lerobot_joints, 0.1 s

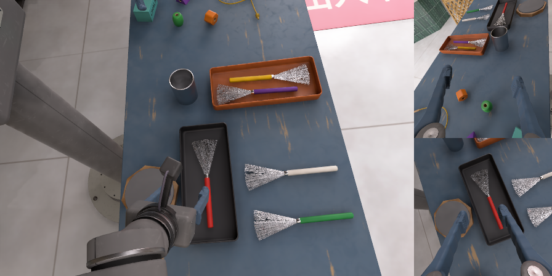R joints 96 85 -105 119 -94 72 -66, 429 -334 948, 14 45 -88, 96 -29 1, 64. L joints -13 71 2 130 114 -52 124, 423 228 965, 38 -74 -56, -89 -13 -44, 124. Camera 518 -441 1484, -5 38 -93, 98 -14 -11
{"right_j1.pos": 96.5, "right_j2.pos": 84.9, "right_j3.pos": -104.9, "right_j4.pos": 118.6, "right_j5.pos": -94.0, "right_j6.pos": 71.9, "right_j7.pos": -65.6, "right_grip.pos": 51, "left_j1.pos": -12.7, "left_j2.pos": 71.0, "left_j3.pos": 2.2, "left_j4.pos": 130.0, "left_j5.pos": 113.5, "left_j6.pos": -52.1, "left_j7.pos": 123.7, "left_grip.pos": 100}

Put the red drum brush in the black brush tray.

{"right_j1.pos": 98.3, "right_j2.pos": 93.7, "right_j3.pos": -102.5, "right_j4.pos": 123.8, "right_j5.pos": -96.0, "right_j6.pos": 75.7, "right_j7.pos": -61.8, "right_grip.pos": 84, "left_j1.pos": -12.6, "left_j2.pos": 71.0, "left_j3.pos": 2.1, "left_j4.pos": 130.0, "left_j5.pos": 113.4, "left_j6.pos": -52.1, "left_j7.pos": 123.8, "left_grip.pos": 100}
